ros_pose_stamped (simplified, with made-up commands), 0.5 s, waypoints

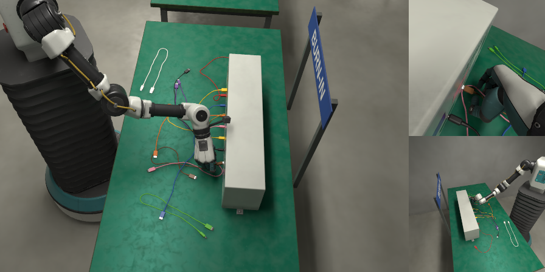R 409 -613 35, 26 -16 -95, -52 -85 0, 9, tips 17 30 107, 18 64 108, 7 43 74, -10 40 66, -21 39 59. Base. Camera -27 -1264 1344, 29 50 -82, 88 -47 3
pose: {position: {x: 0.4091, y: -0.6126, z: 0.0352}, orientation: {x: 0.952, y: -0.266, z: 0.147, w: 0.041}}
gripper: {position: 0.0086}
thumb: {thumb_x: 0.0174, thumb_y: 0.0300, thumb_z: 0.1068}
index: {index_x: 0.0177, index_y: 0.0641, index_z: 0.1080}
middle: {middle_x: 0.0067, middle_y: 0.0430, middle_z: 0.0739}
ring: {ring_x: -0.0097, ring_y: 0.0401, ring_z: 0.0664}
little: {little_x: -0.0215, little_y: 0.0387, little_z: 0.0593}
base: {forward: 0.0000, left: 0.0000, turn_left: 0.000}

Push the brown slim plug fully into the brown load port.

pose: {position: {x: 0.4094, y: -0.6126, z: 0.0346}, orientation: {x: 0.951, y: -0.269, z: 0.145, w: 0.043}}
gripper: {position: 0.0000}
thumb: {thumb_x: 0.0175, thumb_y: 0.0354, thumb_z: 0.1069}
index: {index_x: 0.0191, index_y: 0.0546, index_z: 0.1082}
middle: {middle_x: 0.0066, middle_y: 0.0434, middle_z: 0.0734}
ring: {ring_x: -0.0099, ring_y: 0.0404, ring_z: 0.0655}
little: {little_x: -0.0213, little_y: 0.0387, little_z: 0.0592}
base: {forward: -0.0001, left: 0.0001, turn_left: 0.000}
